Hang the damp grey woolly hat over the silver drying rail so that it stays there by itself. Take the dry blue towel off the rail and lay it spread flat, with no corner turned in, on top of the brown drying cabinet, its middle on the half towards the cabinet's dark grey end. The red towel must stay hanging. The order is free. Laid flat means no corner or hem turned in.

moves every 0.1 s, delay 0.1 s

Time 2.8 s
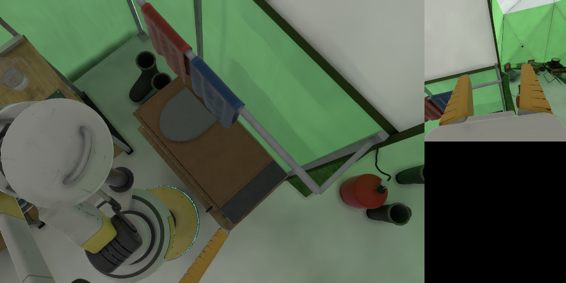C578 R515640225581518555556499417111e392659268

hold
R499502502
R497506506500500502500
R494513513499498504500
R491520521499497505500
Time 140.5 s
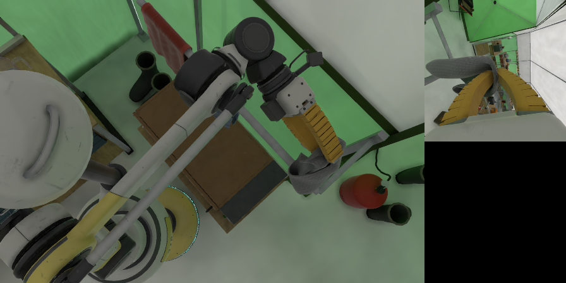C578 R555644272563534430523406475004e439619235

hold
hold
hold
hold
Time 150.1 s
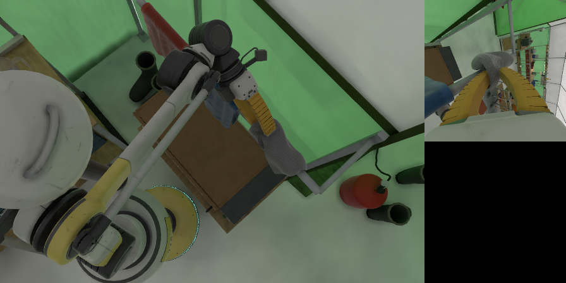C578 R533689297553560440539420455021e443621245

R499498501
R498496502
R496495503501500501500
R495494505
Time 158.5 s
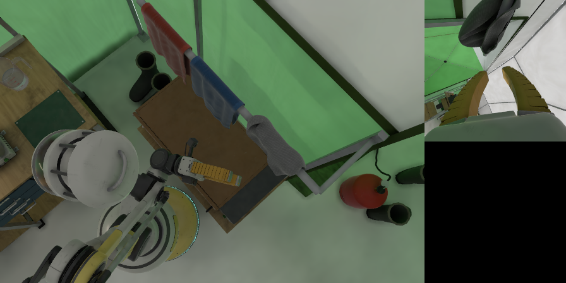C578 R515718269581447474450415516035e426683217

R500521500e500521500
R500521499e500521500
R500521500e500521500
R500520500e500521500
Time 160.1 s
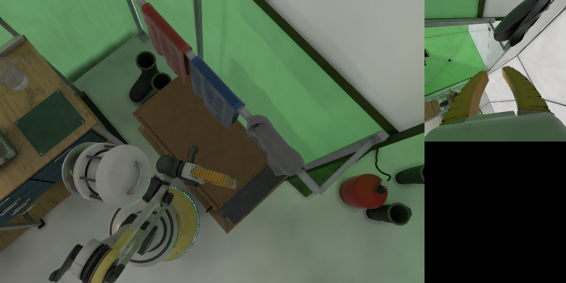C578 R515749269581447474450415516035e424716214

hold
hold
R499501505501498498500
R498501511501494496500
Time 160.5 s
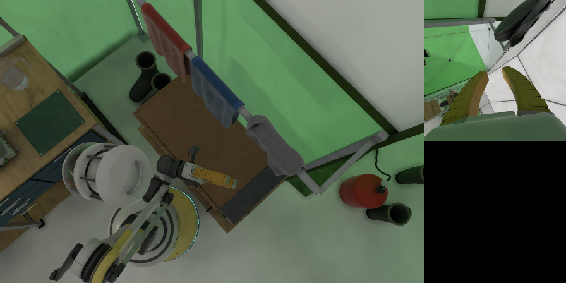C578 R515749269581447475450415515035e425717214

R497503521501489492500
R495503529502485489500
R495504539502480488500
R493505545502476487500
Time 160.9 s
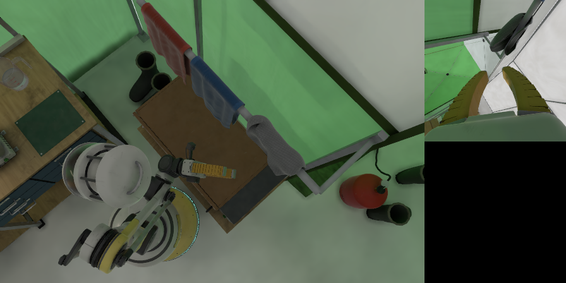C578 R513750279577438487438422504035e430716224

R492505546501475488500
R492506549499475490500
R490506546497475492500
R488508546496475494500
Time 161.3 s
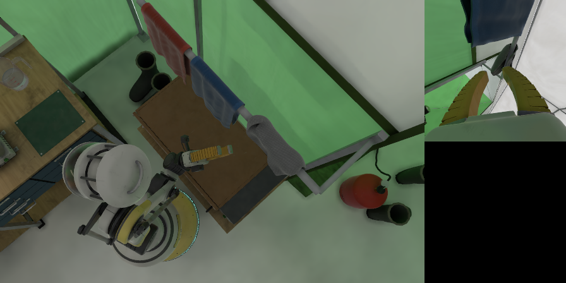C578 R510752298567427512429432480035e439718242

R487509545496476496500
R486509543495477497500
R486508540494479499500
R487508537493481500500
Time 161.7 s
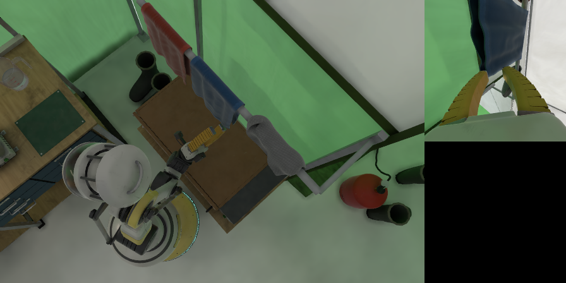C578 R504756316555425536436434461035e445721251

R488507531494485501500
R490507525495488501500
R493505516496491501500
R496503510497494500500
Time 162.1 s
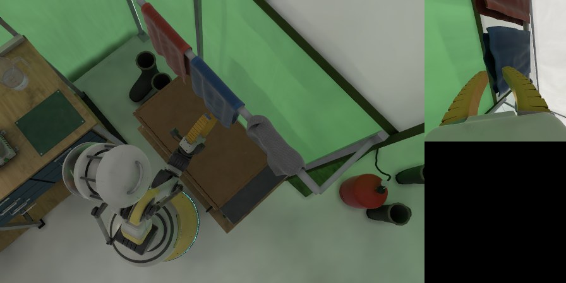C578 R500759327548428551445430454035e446722253

R498501505
R499500502
hold
hold
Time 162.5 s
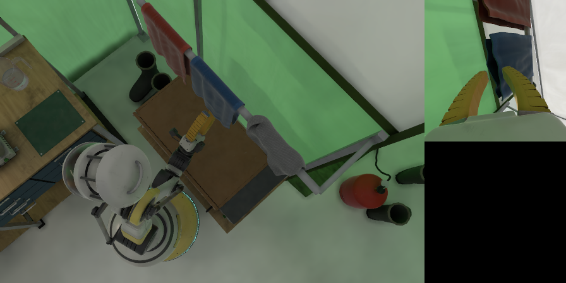C578 R499759329546429554447430453035e446722253

R500499500
R500497500
R501493500
R501491500
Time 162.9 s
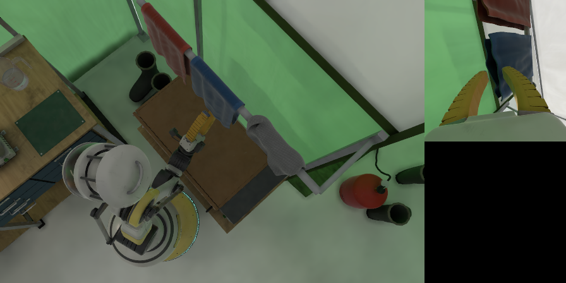C578 R499758329546429554447430453035e446721252

R501488501
R501487501
R501487500
R501489500
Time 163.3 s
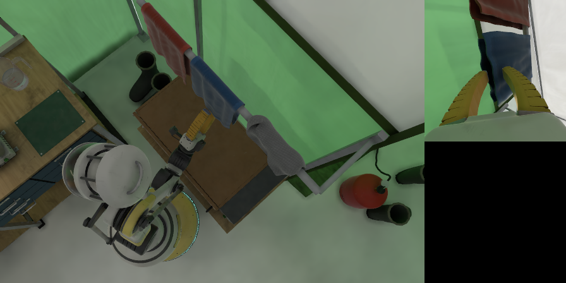C578 R500753330546430554447429453035e442719246

R501493500
R500496501
R500498501
hold
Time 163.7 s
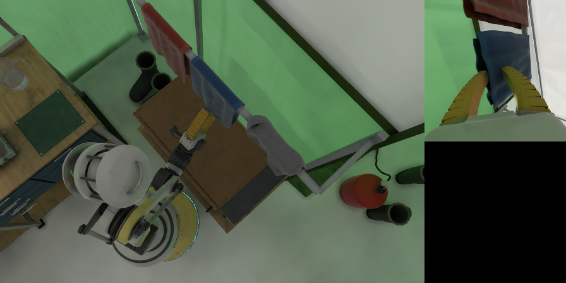C578 R500751330546430554447429453035e440718242

hold
hold
hold
hold
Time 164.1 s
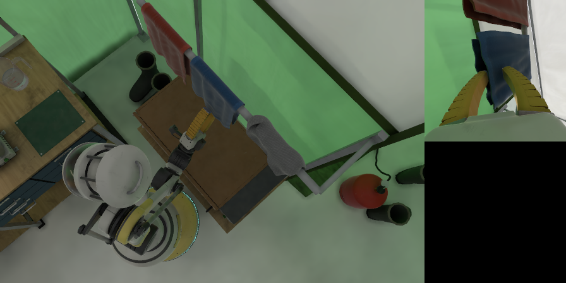C578 R500750330546429554447430453035e440718241

hold
hold
hold
hold
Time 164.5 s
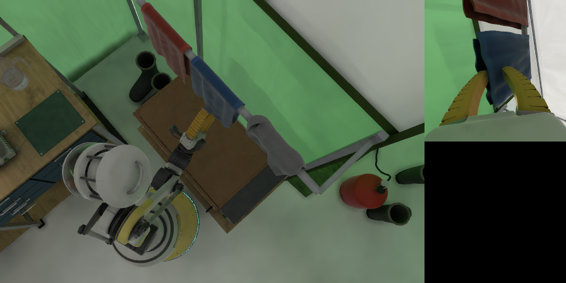C578 R500750330546429554447430453035e440718241

hold
hold
hold
hold
R500500500500500500464
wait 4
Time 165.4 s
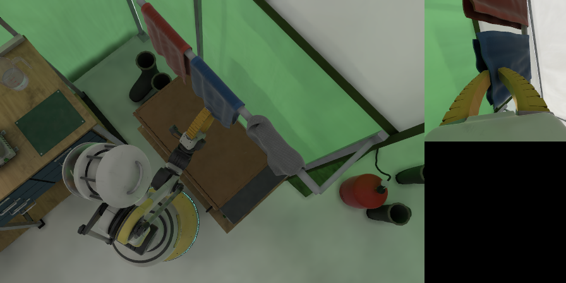C578 R500750330546429554447430453003e440718241

hold
hold
R500501500498500502500
R500502500495499504500
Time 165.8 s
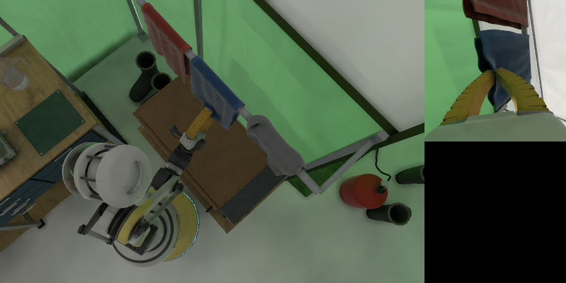C578 R500751330546430554447429453001e440718241

R500503499490499508500
R500505499486498512500
R498507498482497515500
R498509497479497517500
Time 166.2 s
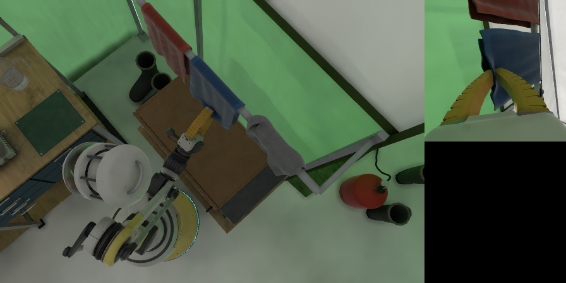C578 R500752330553445565457417464001e432716228

R498510497477496517500
R497510497477495517500
R497511497478495517500
R497512497478495517500
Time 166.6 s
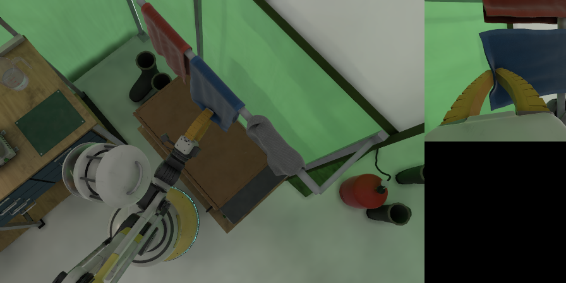C578 R500756329557481580480402491001e412723196

R496515495478493517500
R494518493478491517500
R490522490480488515500
R488525488483486514500
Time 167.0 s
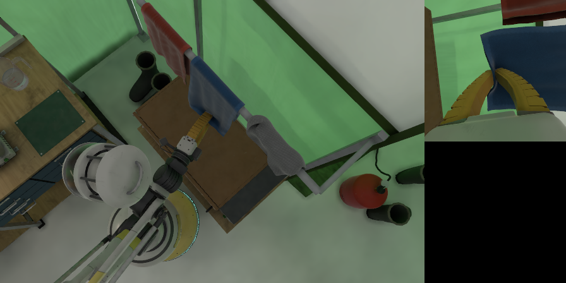C578 R498762326548519585503402521001e400731185

R488527487487483512500
R489527487491481510500
R490528488495479507500
R491529488496478505500
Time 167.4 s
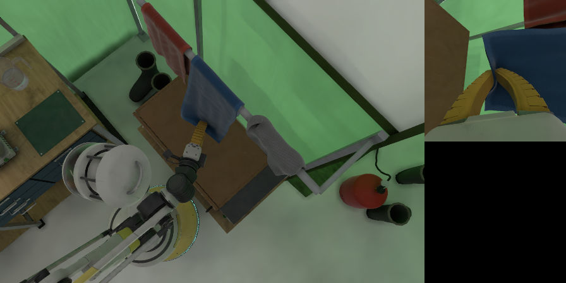C578 R492773321523539589510408538001e392730193

R493530487494477503500
R495531487492476502500
R496530487491476501500
R498528489491478501500
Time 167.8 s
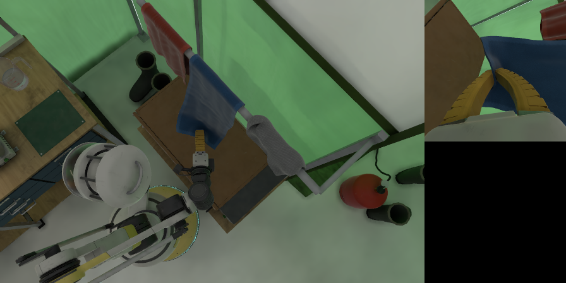C578 R489785316492546589499411546001e399723208

R499521492493483501500
R499514494495488501500
R499507497
R500503499498498500500
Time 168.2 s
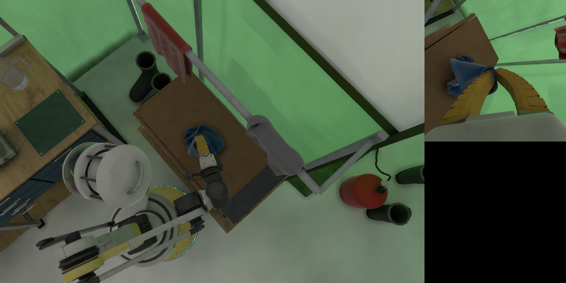C578 R489792313473551581490414551001e413718217

hold
hold
hold
hold
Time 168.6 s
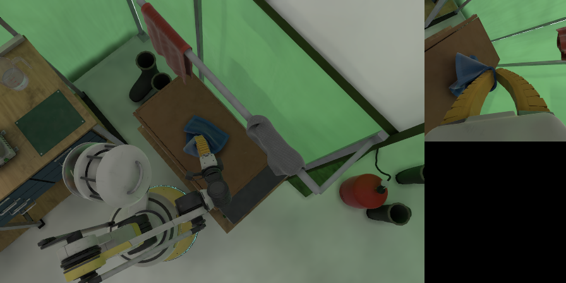C578 R489792312473552581490415552001e414718218

hold
hold
hold
hold
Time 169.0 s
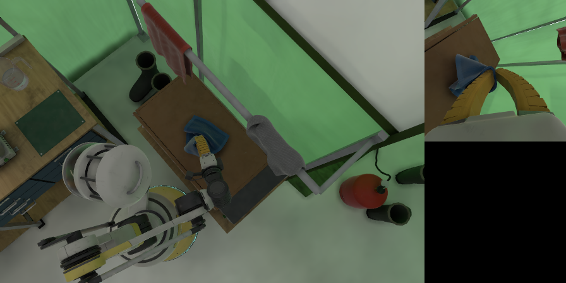C578 R489792313473553581490415552001e414718218

hold
hold
hold
hold
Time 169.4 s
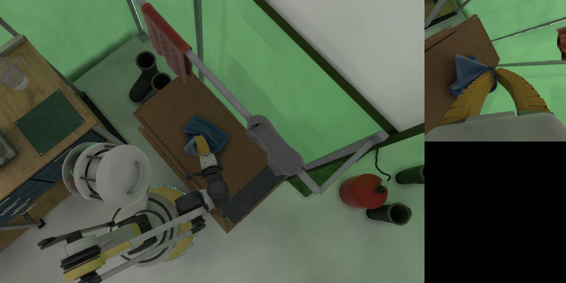C578 R489792313473553581490415552001e414718218

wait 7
R502495496499500500500
R504489491498500499500
R507480483496501498500
R511471476494501497500
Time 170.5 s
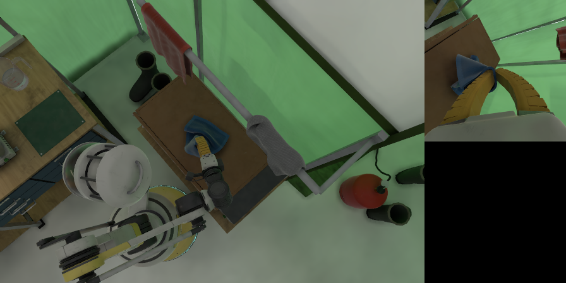C578 R489790311473554580489416553001e412718217

R514462469492500497500
R516457465491500497500
R517454462491500498500
R517454462491500498500
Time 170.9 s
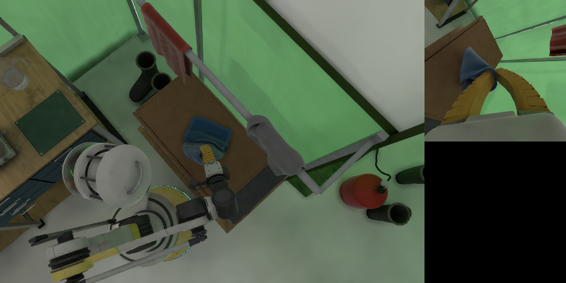C578 R495776299476563574487422562001e405720217

R518455462490500499500
R519456462490500499500
R522460461490500499500
R526466460490500499500
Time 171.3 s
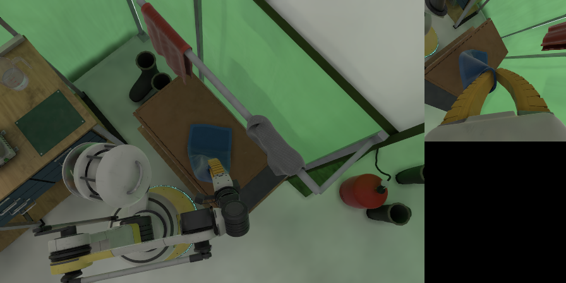C578 R502757283478573565485432572001e407719221

R530474459490501498500
R534480458490501497500
R537483457489501498500
R538485458489501498500
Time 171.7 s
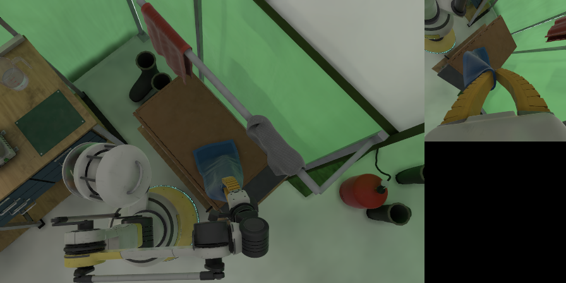C578 R513745266481582555484443580001e418717224

R539485457489500498500
R538487457489499498500
R538490459489498498500
R537495462489497498500
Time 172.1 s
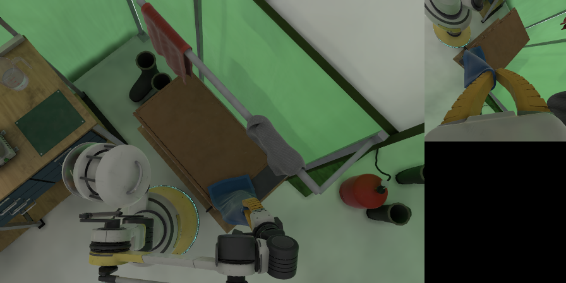C578 R528739249483589542483455588001e436716225

R535506468489495498500
R534520474488493497500
R532534482488491496500
R530543487487489496500
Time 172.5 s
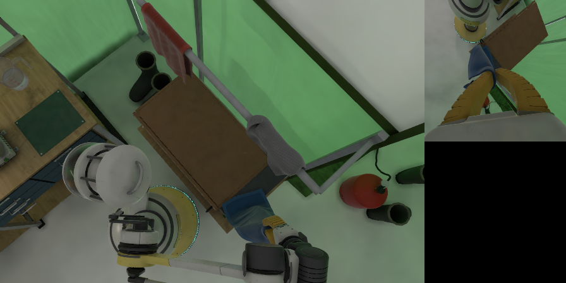C578 R543741235483595527476469592001e452718224

R528549491488488496500
R526551495489488496500
R521552500491489496500
R517555505492489497500
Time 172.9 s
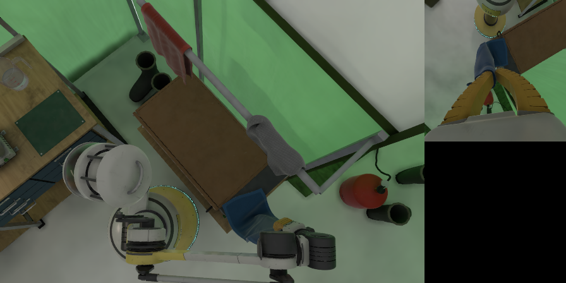C578 R554760231485598509461485591001e456719225

R512556511495490497500
R509557514497491497500
R508558516497492498500
R508559517497492498500
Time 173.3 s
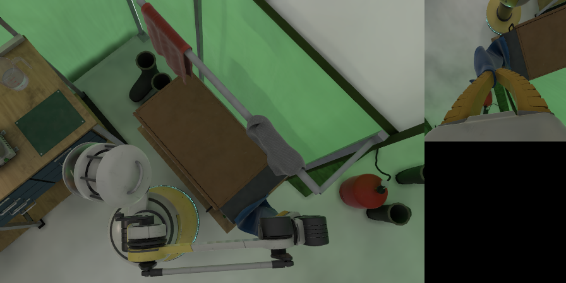C578 R560783235488599500447494585001e456720227

R508559518498492498500
R507557517499492498500
R505553516499494499500
R503551515499495499500
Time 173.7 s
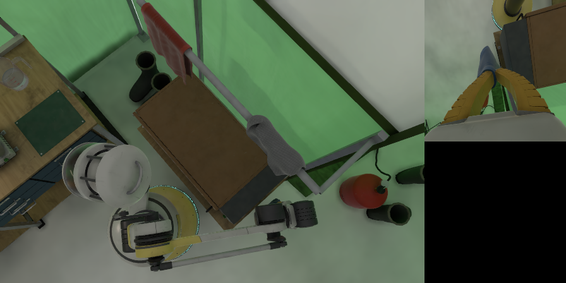C578 R563808242491599495438498579001e461721230

R499543513499497499500
R496539512
R495534511500499500500
R495527509
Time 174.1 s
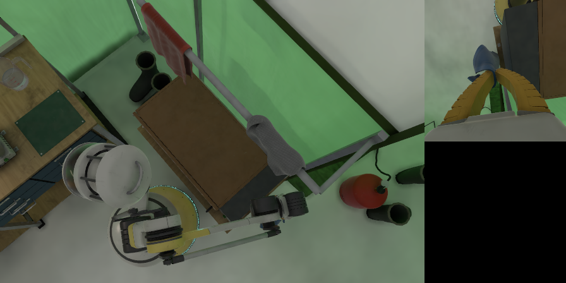C578 R563827248492599493434500576001e467724232

R496518506
R497512504
R499505502
hold
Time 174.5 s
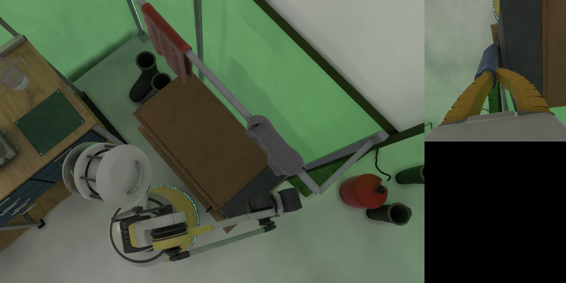C578 R561836250492599493434500575001e470725234

hold
hold
hold
hold
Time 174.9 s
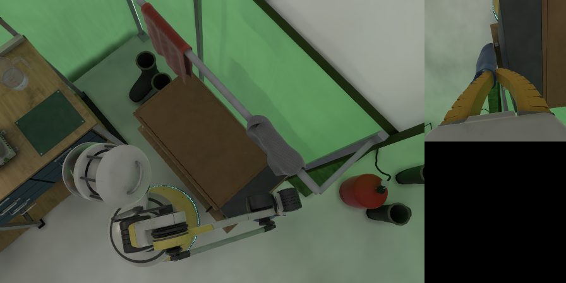C578 R561836251492599493434500575001e471725234

hold
hold
hold
hold
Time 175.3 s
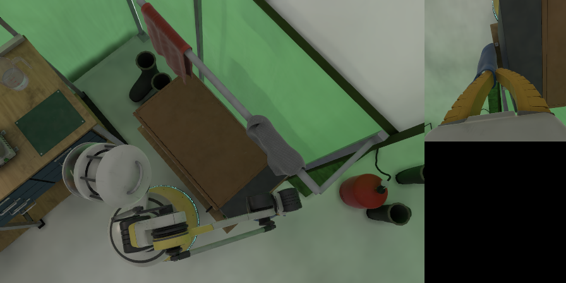C578 R561836251492599493434500575001e471725234

hold
hold
hold
hold
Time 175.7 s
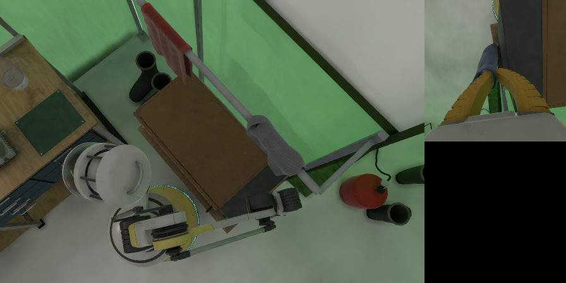C578 R561836251492599493434500575001e471725234

hold
hold
hold
hold
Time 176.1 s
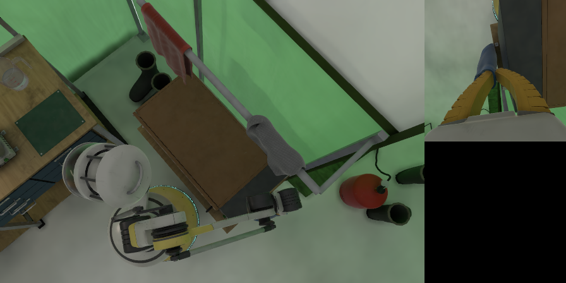C578 R561836251492599493434500575001e471725234

hold
hold
hold
hold
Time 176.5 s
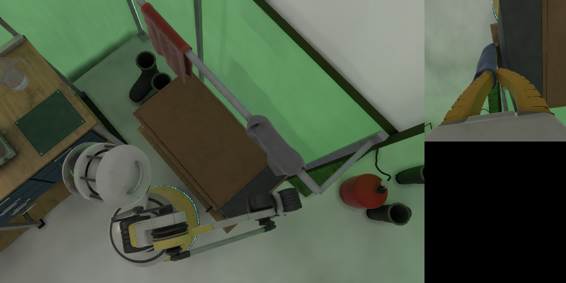C578 R561836251492599493434500575001e471725234

hold
hold
hold
hold
hold
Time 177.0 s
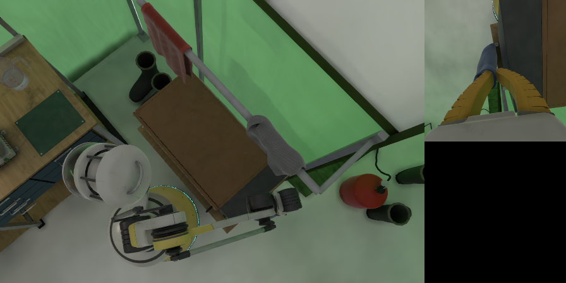C578 R561836251492599493434500575001e471725234

hold
hold
hold
hold
hold
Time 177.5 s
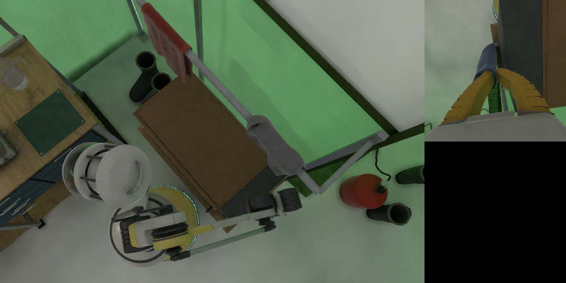C578 R561836251492599493434500575001e471725234

hold
hold
R499500501498500498500
R498500502495500496500
R496500504490500493500
